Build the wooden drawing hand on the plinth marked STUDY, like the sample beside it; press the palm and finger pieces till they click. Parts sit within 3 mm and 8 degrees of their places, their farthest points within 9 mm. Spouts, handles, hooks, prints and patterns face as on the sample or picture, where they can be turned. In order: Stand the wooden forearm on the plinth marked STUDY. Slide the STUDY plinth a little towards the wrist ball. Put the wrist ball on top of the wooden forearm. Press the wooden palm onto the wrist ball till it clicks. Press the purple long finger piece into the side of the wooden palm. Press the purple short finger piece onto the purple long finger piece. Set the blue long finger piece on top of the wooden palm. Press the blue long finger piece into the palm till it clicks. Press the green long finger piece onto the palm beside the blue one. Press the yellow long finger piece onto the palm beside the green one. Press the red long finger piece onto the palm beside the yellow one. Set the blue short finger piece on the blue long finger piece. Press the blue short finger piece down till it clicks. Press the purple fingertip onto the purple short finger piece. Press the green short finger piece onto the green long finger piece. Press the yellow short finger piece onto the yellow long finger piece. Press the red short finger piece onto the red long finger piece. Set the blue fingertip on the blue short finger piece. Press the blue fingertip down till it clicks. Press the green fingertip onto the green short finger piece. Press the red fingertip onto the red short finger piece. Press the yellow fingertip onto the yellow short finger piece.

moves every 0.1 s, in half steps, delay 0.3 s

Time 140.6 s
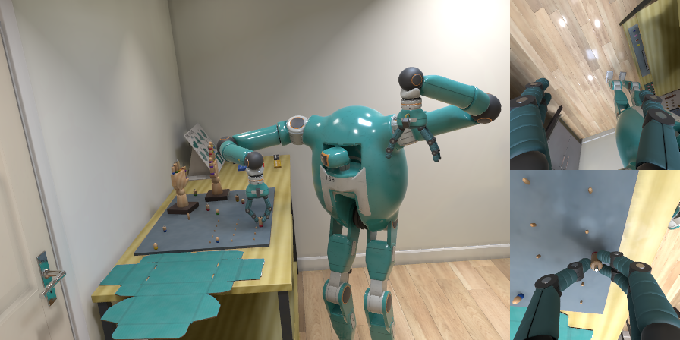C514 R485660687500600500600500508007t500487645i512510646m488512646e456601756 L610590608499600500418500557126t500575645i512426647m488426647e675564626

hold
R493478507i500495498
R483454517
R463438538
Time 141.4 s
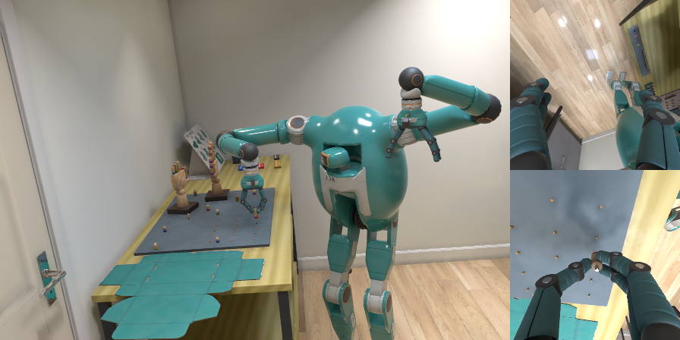C514 R478649694500600500600500508006t500487644i512510646m488512646e456591767 L610590608499600500418500557126t500575645i512426647m488426647e675564626

R429446571
R429448571502504500500
R429450571
R429452573502504500500
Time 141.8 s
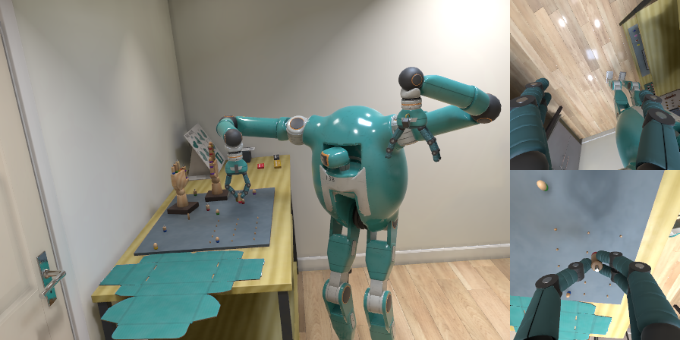C514 R463637709500600500600500506006t500487644i512510646m488512646e461577785 L610590608499600500418499557126t500575645i512426647m488426647e675564626

R428452575
R426454575500504500500
R426454575
R426456575502504500500
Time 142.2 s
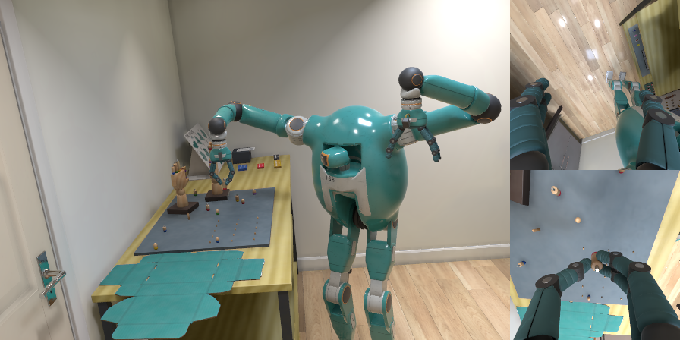C514 R447626725500600500600500503006t500487644i512510646m488512646e469564797 L610590608499600500418500557126t500575645i512426647m488426647e675564626

R426458575
R426460575502502500500
R426462575502504500500
R426464575
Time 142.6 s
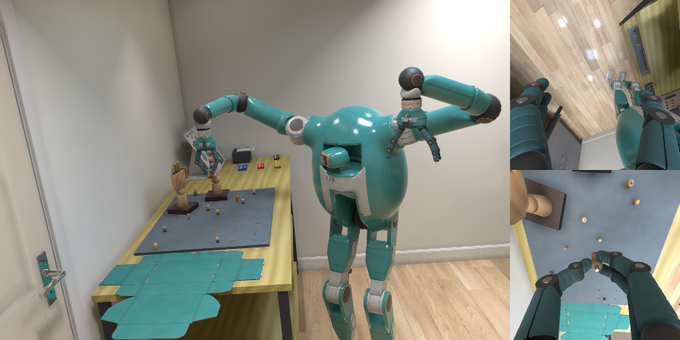C514 R431617741500600500600500500006t500487644i512510646m488512646e476558801 L610590608499600500418500557126t500575645i512426647m488426647e675564626

R424466576500502500500
R424474574500502500500
R429484571502502500500
R446502554
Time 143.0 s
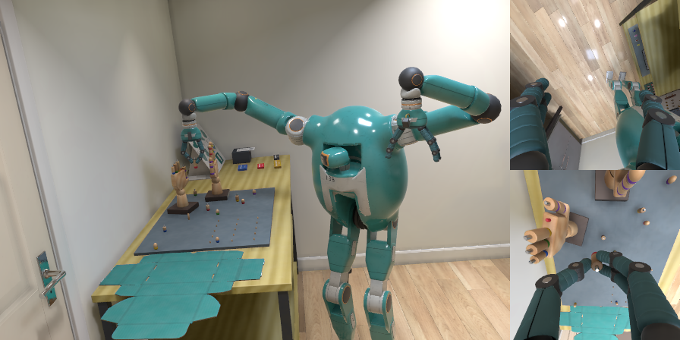C514 R415609757501600500600499498006t500487644i512510646m488512646e475558801 L610590608499600500418500557126t500575645i512426647m488426647e675564626

R466514533
R485512516
hold
R500500500
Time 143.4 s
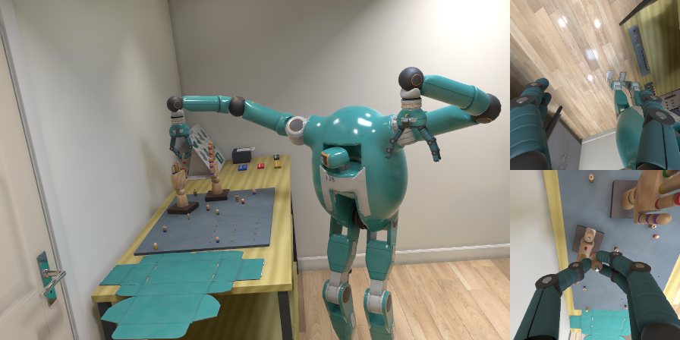C514 R403608769501600500600499498006t500487644i512510646m488512646e471563798 L610590608499600500418500557126t500575645i512426647m488426647e675564626

hold
R498502500
R489506496
R481510495
R483514495498502498500
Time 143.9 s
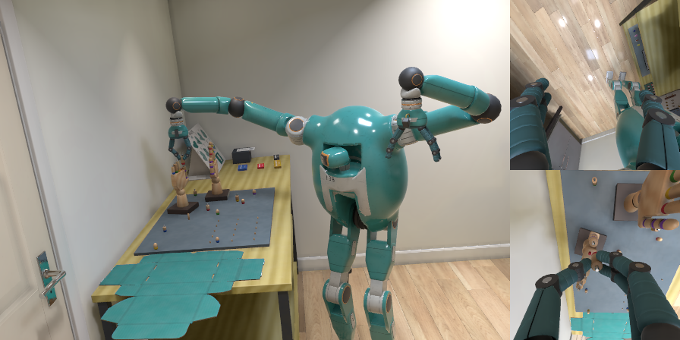C514 R402609769500600500600500498006t500487644i512510646m488512646e471563798 L610590608499600500418500557126t500575645i512426647m488426647e675564626

R490516498
R496516499
R500514500
R500512500
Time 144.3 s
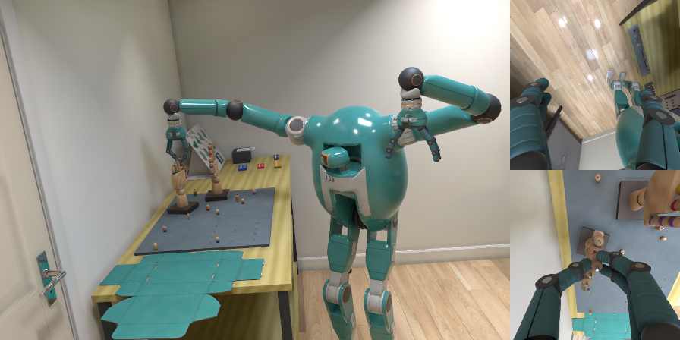C514 R399611769501600499600499497006t500487644i512510646m488512646e467567795 L610590608500600500418500557126t500575645i512426647m488426647e675564626

R500510500
R500506500498498500500
hold
R500498500500500500500
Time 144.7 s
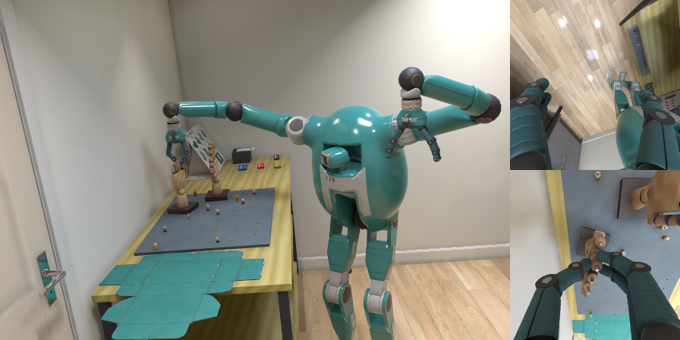C514 R399614769501600500600499497006t500487644i512510646m488512646e468567795 L610590608499600500418500557126t500575645i512426647m488426647e675564626

hold
hold
R500504500t500510496i500493497m500492497
R498508500t500519491i500486494m500485494
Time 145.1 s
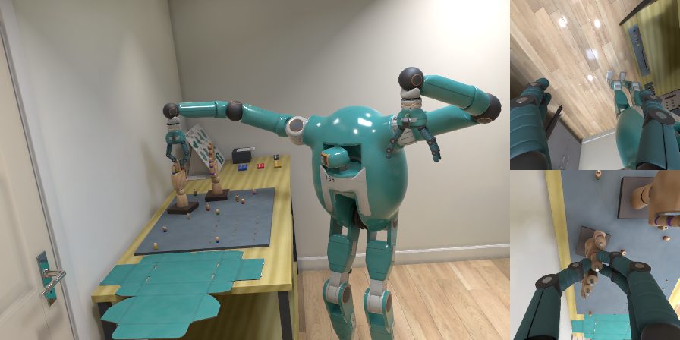C514 R399614769501600499600499497006t500487644i512510646m488512646e468567795 L610590608499600500418500557126t500575645i512426647m488426647e675564626

R498510500t500527484i500479489m500478489
R498512500
R498516500t500526485i500482491m500476489
R496518499t500525485m500475488
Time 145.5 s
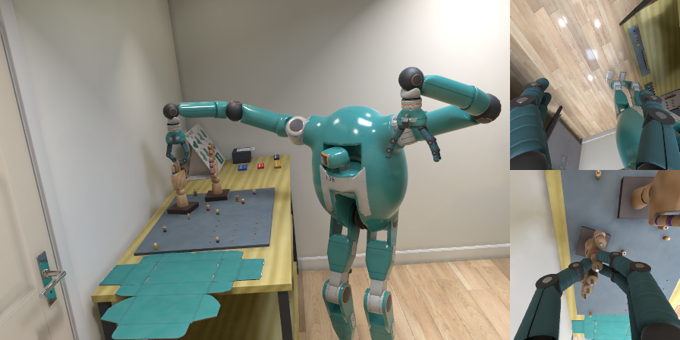C514 R399615769501600499600499497003t500489644i512508645m488512646e468567795 L610590608499600500418500557126t500575645i512426647m488426647e675564626

R498518498
R498520498
hold
R496520497i500482490m500477489
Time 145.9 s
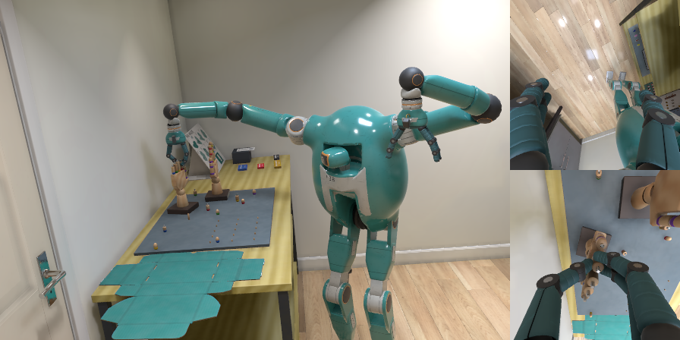C514 R399616769501600499600499497001t500490643i512505644m488512646e468567795 L610590608499600500418499557126t500575645i512426647m488426647e675564626

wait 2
R498510498
R500502500t500519490i500487494m500482493
R500500500t500507497i500496498m500494498
Rt500499500i500501500m500501500
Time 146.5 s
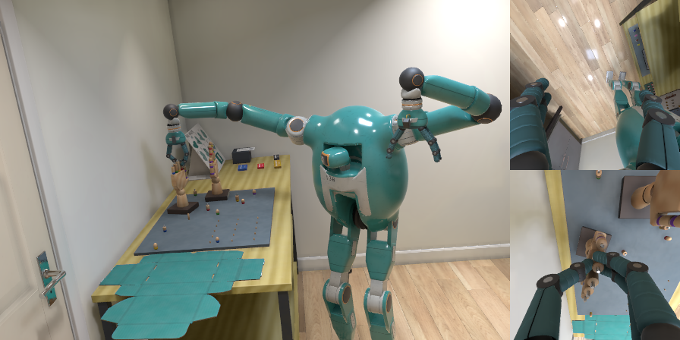C514 R399616769501600499600499497001t500490643i512505644m488512645e468568795 L610591608499600500418500557126t500575645i512426647m488426647e675565626

Rt500498500i500502500m500502500
Rt500497500i500503500m500503500
Rt500497500i500504500m500502500
Ri500504500
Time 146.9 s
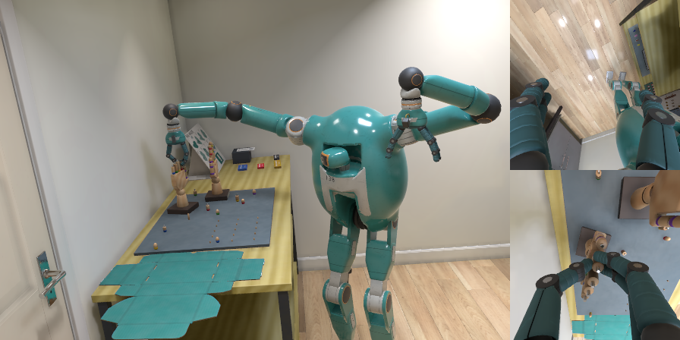C514 R399615769502600499600498497005t500488644i512506644m488515646e468567795 L610590608499600500418500557126t500575645i512426647m488426647e675564626

Rt500499499i500504500m500501499
Ri500504500
Rt500501500
Rm500499500
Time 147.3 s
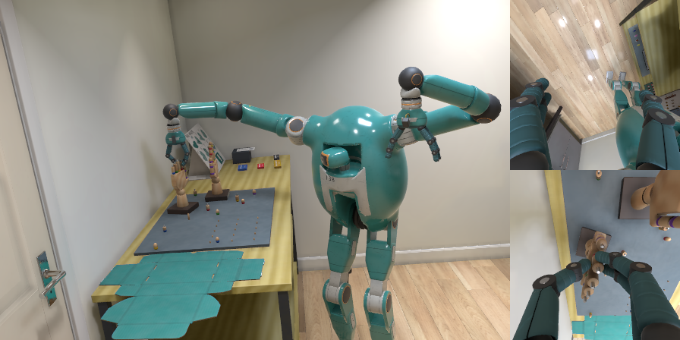C514 R399616769501600499600499497010t500485644i512509644m488517646e468567795 L610590608499600500418500557126t500575645i512426647m488426647e675564626

hold
hold
R500486500t500496501i500506502m500501501
R500468500t500495502i500509503m500502501
R500452498t500495502i500507502m500502501
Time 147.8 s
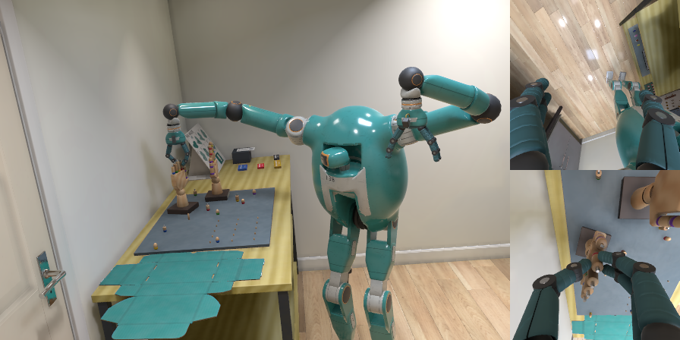C514 R399616769501600499600499497011t500486643i512512644m488516645e468567795 L610590608499600500418500557126t500575645i512426647m488426647e675564626

R500448500i500503501
R498454500t500498500m500501500
R498466500m500501500
R500484500t500499500
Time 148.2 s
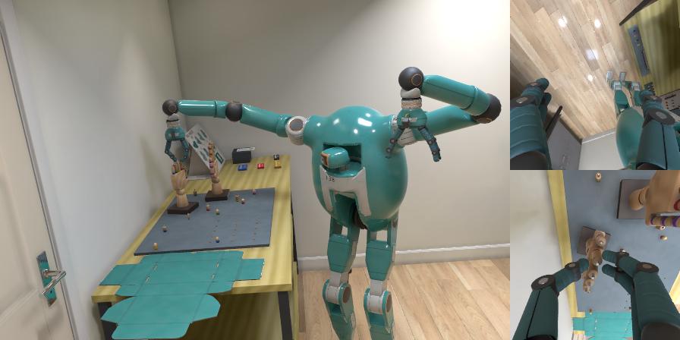C514 R399608769501600499600499497020t500482645i512519646m488518646e466568793 L610590608499600500418500557126t500575645i512426647m488426647e675564626

hold
hold
B500500501
R500500498 B502501510
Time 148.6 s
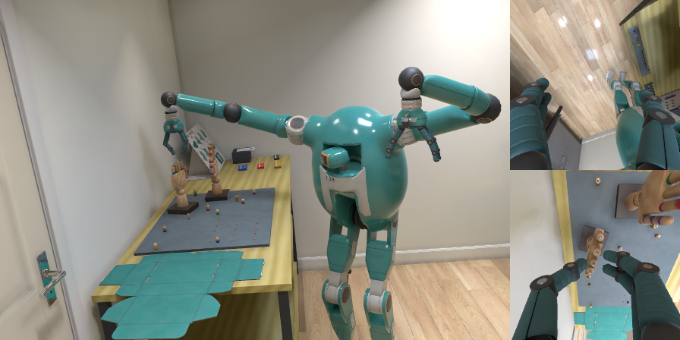C514 R399602769501600499600499498022t500480645i512520647m488519646e465568791 L610590608499600500418500557126t500575645i512426647m488426647e675564626

B506502526
B509504544
B512506557
B514506563
B513506563
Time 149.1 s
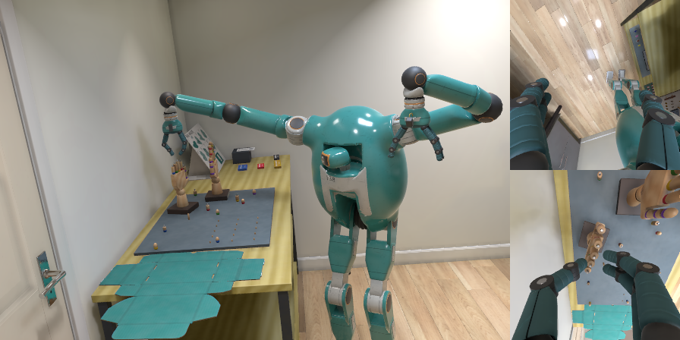C514 R397602758501600499600499502022t500480645i512520647m488519646e461568780 L616590608499600500415500553126t500575645i512426647m488426647e682564630

B512505557
B509504545
B506503528
hold
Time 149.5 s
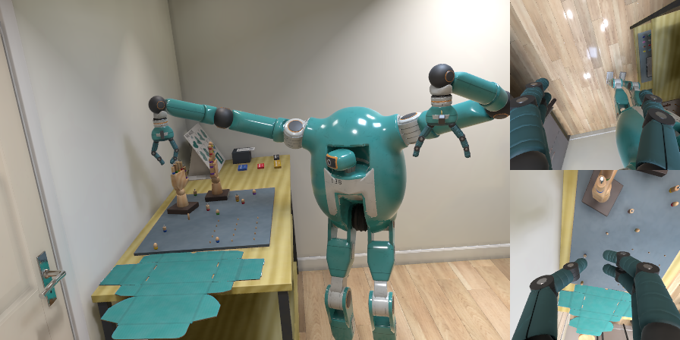C514 R395602715502600500598498521022t500480645i512520647m488519646e453569749 L637590608499600500407500536126t500575645i512426647m488426647e698564643

hold
hold
hold
hold
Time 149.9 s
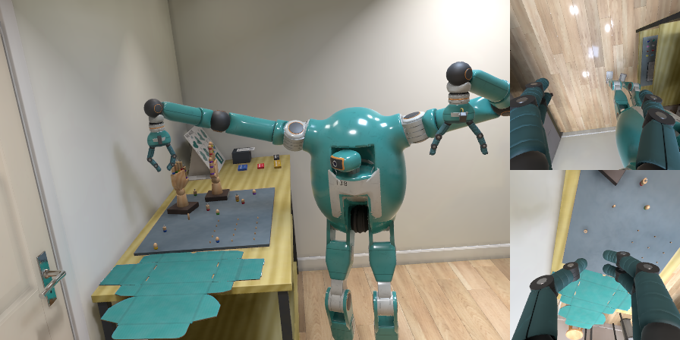C514 R396602699502600500596498528022t500480645i512520647m488519646e453569741 L646590609499600500405499530126t500575645i512426647m488426647e702564647

hold
hold
hold
R495522502500504500500
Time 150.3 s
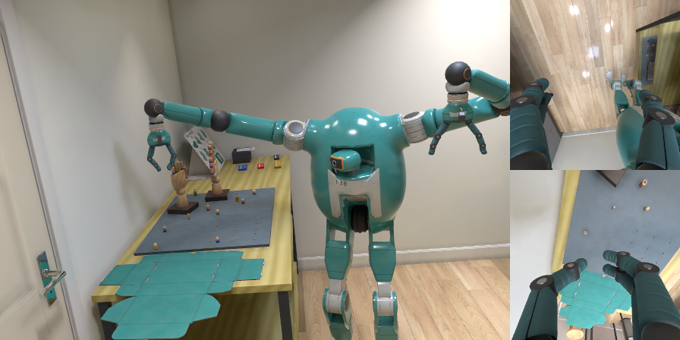C514 R396602700502600500596499527022t500480645i512520647m488519646e453569741 L645590610500600500405500530126t500575645i512426647m488426647e702564646

R490548502500508500500
R485574503500514500500
R482590504499522502500
R480602503501526503500
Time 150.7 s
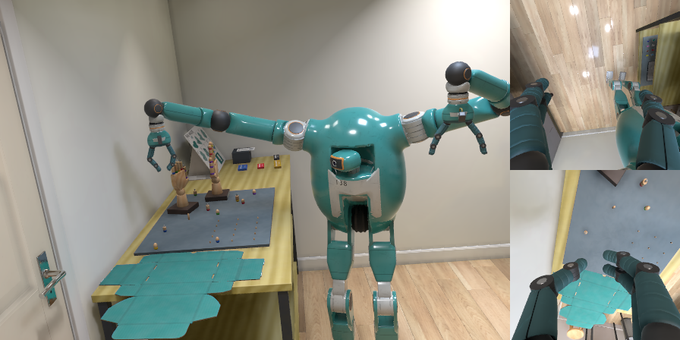C514 R395605700502600500597498526022t500480645i512520647m488519646e453569742 L645590610499600500405500530126t500575645i512426647m488426647e702564646

R480604503501530503500
R481602502499530502500
R480600503499530502500
R483598503500526500500
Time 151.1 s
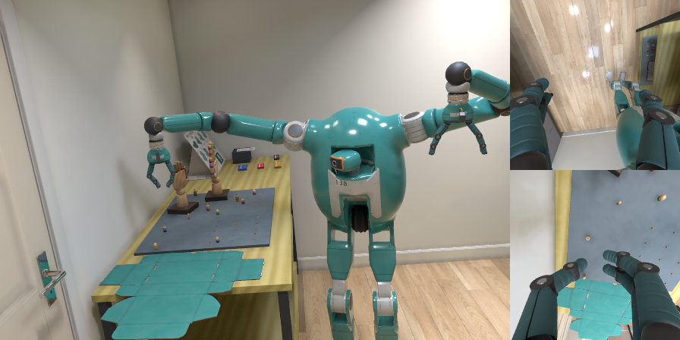C514 R392625700501600500600499509022t500480645i512520647m488519646e452572744 L645590610499600500405500530126t500575645i512426647m488426647e702564646

R485590503500522500500
R490572502501514503500
R495548502501508503500
R497524501
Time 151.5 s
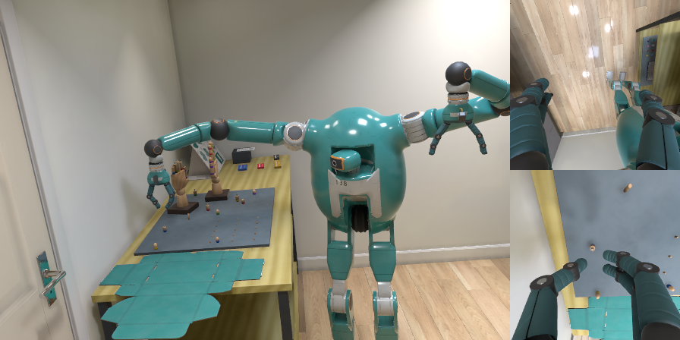C514 R388646701501600500599499488022t500480645i512520647m488519646e450582741 L645590610499600500405500530126t500575645i512426647m488426647e702564646

hold
hold
hold
R498512495
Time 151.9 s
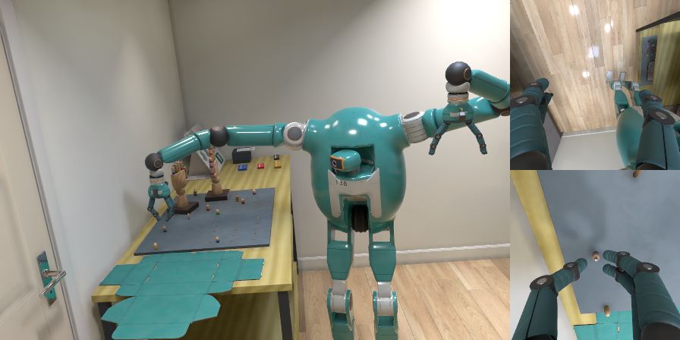C514 R387656701500600500598500482022t500480645i512520647m488519646e450585740 L645590610499600500405500530126t500575645i512426647m488426647e702564646

R496526491
R496534491
R497532496
R500524500
R500518500
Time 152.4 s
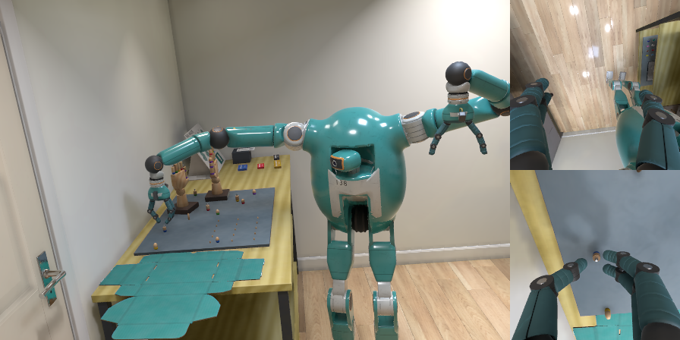C514 R386659700500600500598500482022t500480645i512520647m488519646e449588738 L645590610500600500405500530126t500575645i512426647m488426647e702564646

R500510500
hold
hold
Rt500504500i500496500m500496500
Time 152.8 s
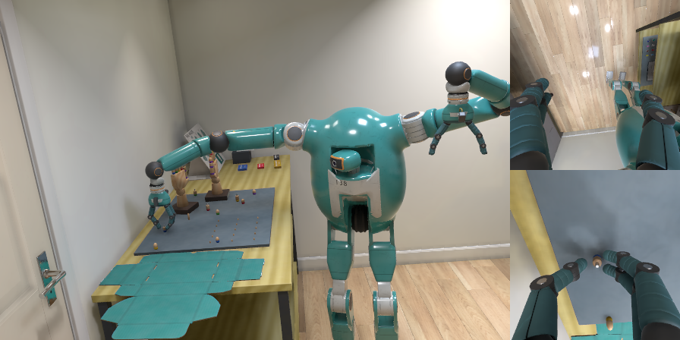C514 R386664700500600500598500482022t500480645i512520647m488519646e449591738 L645590610500600500405500530126t500575645i512426647m488426647e702564646

Rt500505500i500495500
Rt500505500i500495500m500496500
Rt500505500i500495500m500495500
Rt500505500i500495500
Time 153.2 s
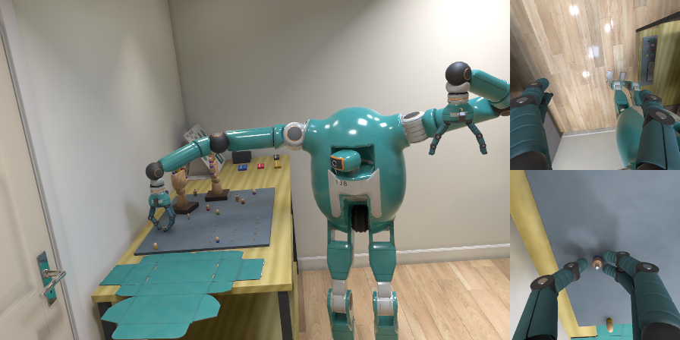C514 R386664700500600500598500482017t500483645i512517647m488517646e449590738 L645590610500600500405500530126t500575645i512426647m488426647e702564646

Ri500495500m500495500
Rt500502499i500498499m500498499
Rt500505497i500496498m500496498
hold
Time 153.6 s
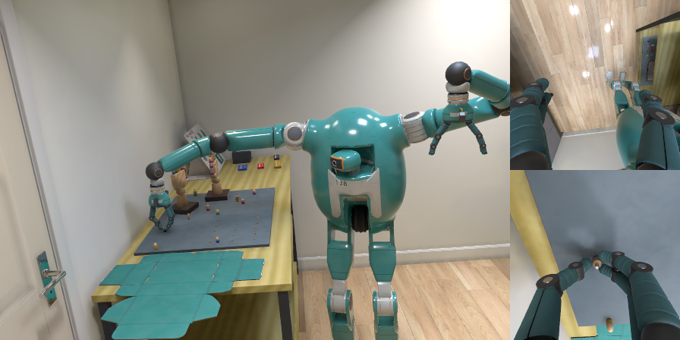C514 R386664700500600500598500482007t500488646i512511647m488512647e449590738 L645590610500600500405500530126t500575645i512426647m488426647e702564646

Rt500505498i500497499m500496499
Rm500495499
hold
Rm500495498
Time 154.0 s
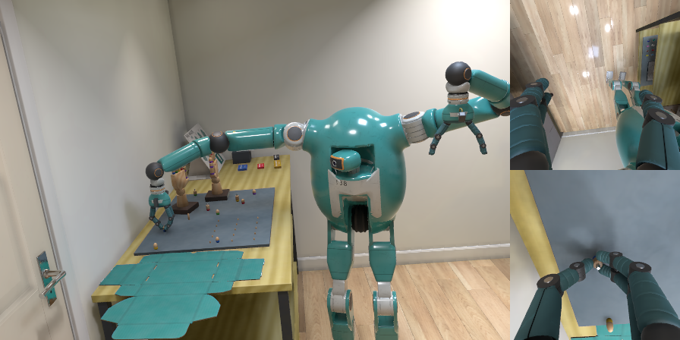C514 R386664700500600500598500482004t500490644i512509645m488512646e449590738 L645590610500600500405500530126t500575645i512426647m488426647e702564646

R500496500
R501476503500502500500
R502450510500506500500
R504426527500512500500
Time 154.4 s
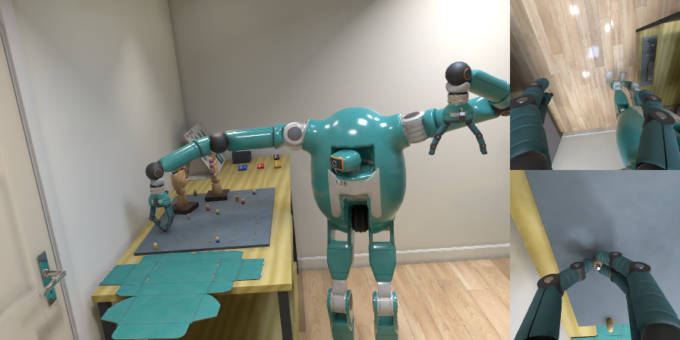C514 R386664700500600500598500482003t500490644i512509645m488511646e449590738 L645590610500600500405500530126t500575645i512426647m488426647e702564646

R508412547500518500500
R509410561500524500500
R513416567498528499500
R513420572498530499500
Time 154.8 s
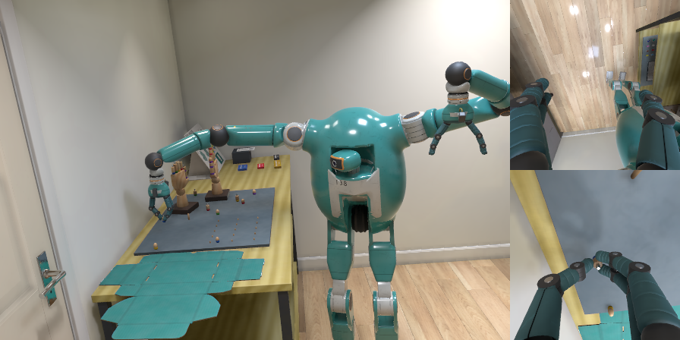C514 R387650705500600500597500474003t500490644i512509645m488512646e450580744 L645590610500600500405500530126t500575645i512426647m488426647e702564646

R513420576500530500500
R514422579500530500500e535430524
R514426579501530498500e533446524
R514428582499530497500
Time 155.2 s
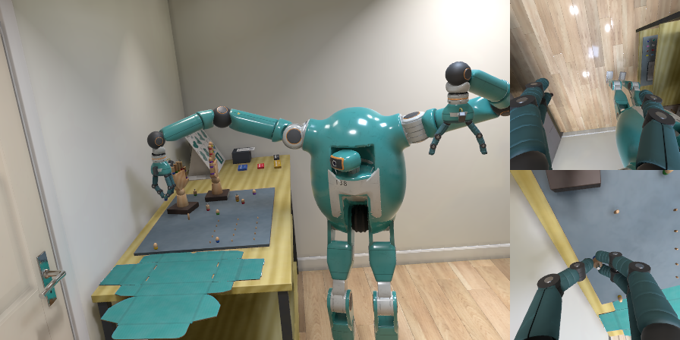C514 R389632721499600500589500454003t500490644i512509645m488512646e457561751 L645590610500600500405500530126t500575645i512426647m488426647e702564646

R513430583500530500500
R513432581500526500500
R511438575500520500500e521484529
R509452561501514498500e514498530
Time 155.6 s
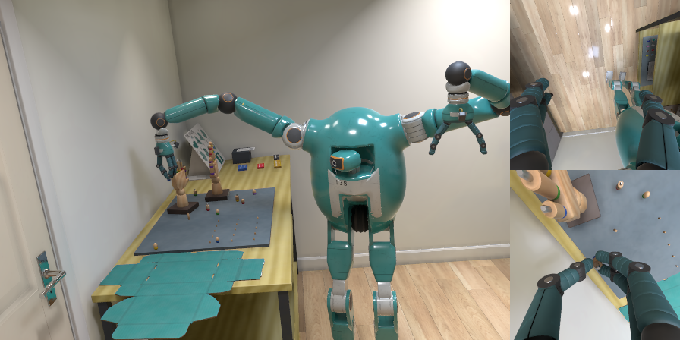C514 R392616738500600499576500435003t500490644i512509645m488511646e465550756 L645590610500600500405500530126t500575645i512426647m488426647e702564646

R508470542501508498500
R502484521
hold
hold
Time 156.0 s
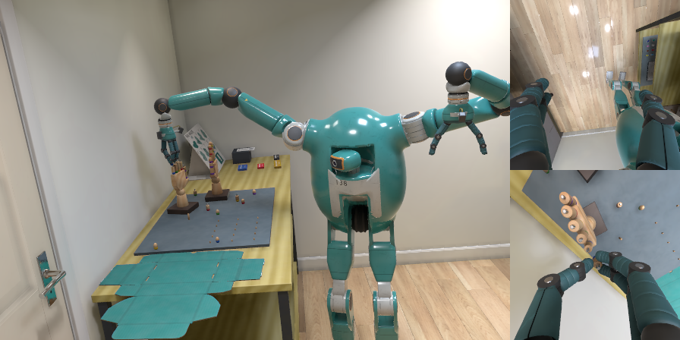C514 R394606751500600499569499427003t500490644i512509645m488511646e468547761 L645590610499600500405500530126t500575645i512426647m488426647e702564646

R500502500
R499502502
R497506510496500498500
R494512515493500496500
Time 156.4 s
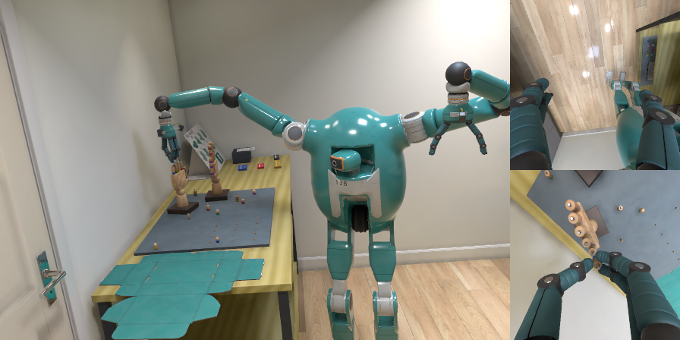C514 R394605752500600500569499427003t500490644i512509645m488511646e468547761 L645590610500600500405500530126t500575645i512426647m488426647e702564646

R495514513490500497500
R497516505490500497500
R499514502t500503500m500495498
R500512500e497510510
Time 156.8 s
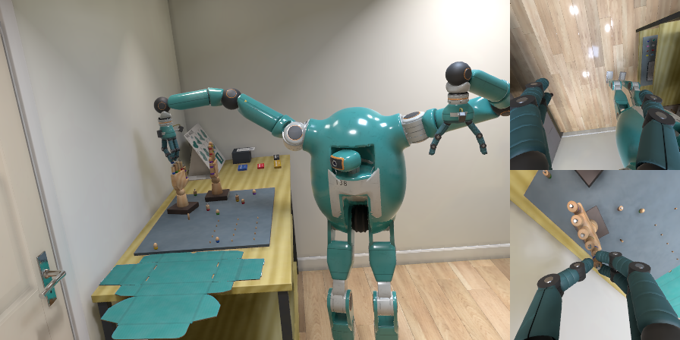C514 R393607754502600495569495427003t500490644i512509645m488511646e467550761 L645590610500600500405500530126t500575645i512426647m488426647e702564646

hold
hold
Rt500505498m500494498
hold
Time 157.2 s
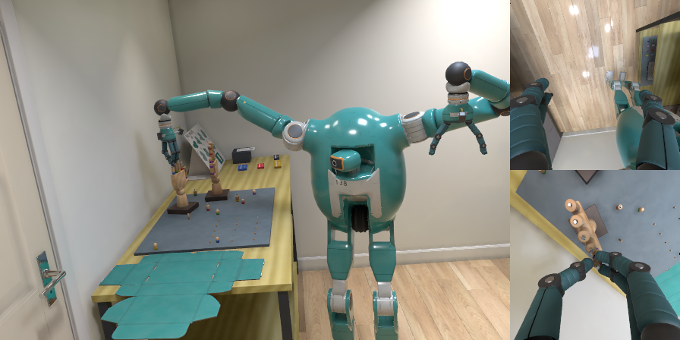C514 R393609754503600493569493428003t500489645i512508645m488511646e466552763 L645590610499600500405500530126t500575645i512426647m488426647e702564646

Rt500504499m500495499
Rt500501500i500499500m500498500
Rt500499500i500501500m500501500
Rt500497500i500502500m500502500
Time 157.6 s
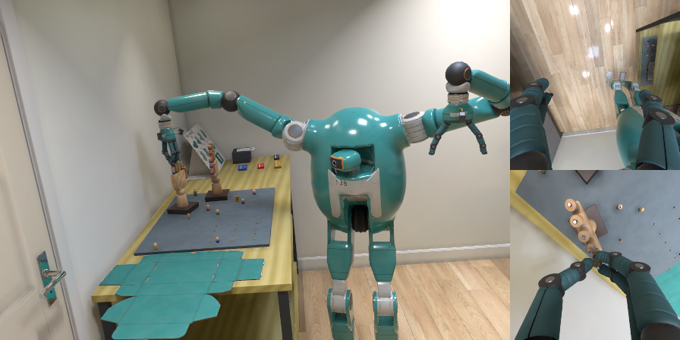C514 R393609754503600493569493428003t500490645i512509645m488511646e466552763 L645590610500600500405500530126t500575645i512426647m488426647e702564646

Rt500496500i500504500m500504499
Rt500495500i500505500m500504499
Rt500493500i500508501m500507500
Ri500507501m500504501
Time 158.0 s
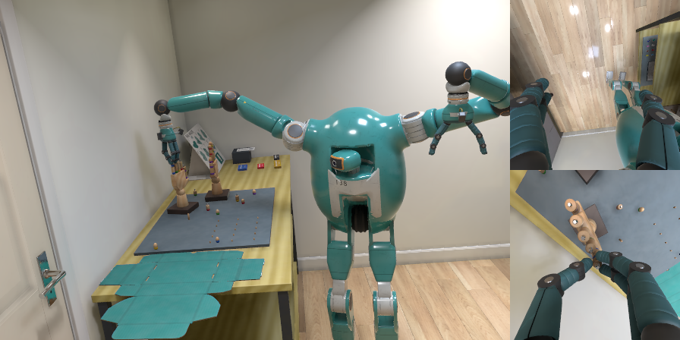C514 R393609754503600493569493428008t500487646i512510645m488514647e466552763 L645590610500600500405500530126t500575645i512426647m488426647e702564646

hold
Rm500501500
R500502500t500496500i500505500m500503500
R501512498t500488500i500512500m500512500
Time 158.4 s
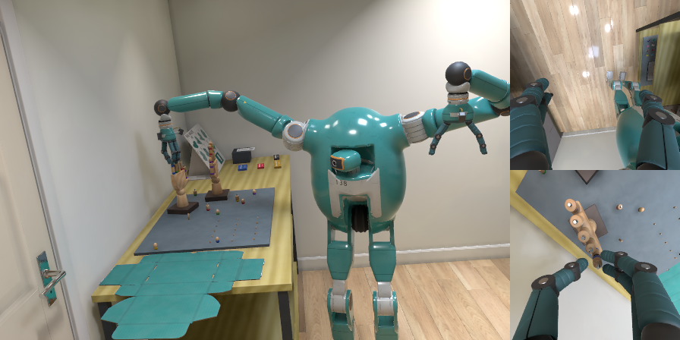C514 R393609755503600493569493428021t500480646i512518646m488519647e466552763 L645590610500600500405500530126t500575645i512426647m488426647e702564646

R501522498t500487500i500514500m500514500
R501536494m500511500
R499548488
R500556487
R500556487t500499500
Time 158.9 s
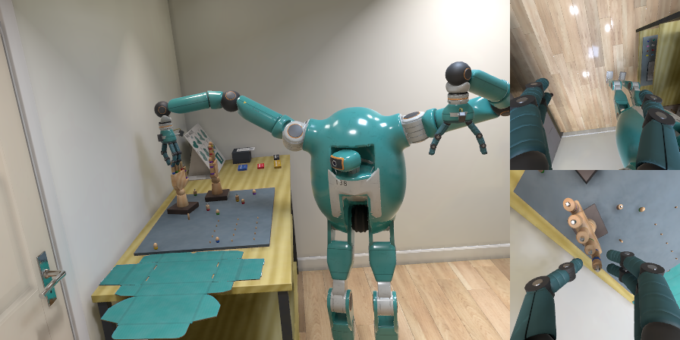C514 R393613754503600493569493428043t500469646i512529647m488530647e466552763 L645590610500600500405500530126t500575645i512426647m488426647e702564646

R500548491
R501538498
R500528500
R500520500
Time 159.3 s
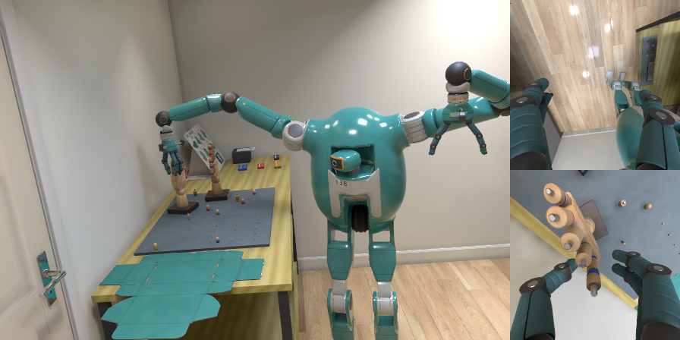C514 R393624751503600493569493428049t500466646i512533646m488533647e465554763 L645590610500600500405500530126t500575645i512426647m488426647e702564646

R500516500498500499500
R500512500
R500512500
R500516500
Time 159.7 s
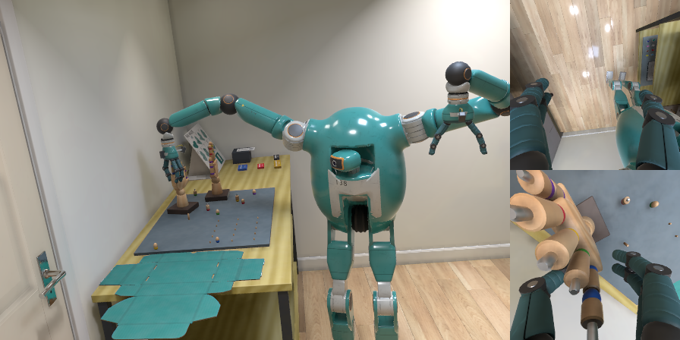C514 R393630751503600493569493428050t500466646i512533646m488533647e464555763 L645590610500600500405500530126t500575645i512426647m488426647e702564646

R500518500
R500520500
R501520498
hold
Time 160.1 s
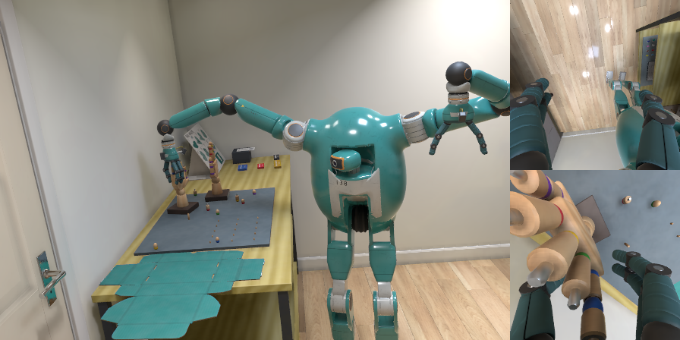C514 R393631751502600492568493427050t500466646i512533646m488533647e464555763 L646590610499600500405499530126t500575645i512426647m488426647e702564646

hold
R501484498
R499448497
R495418497
R494408490
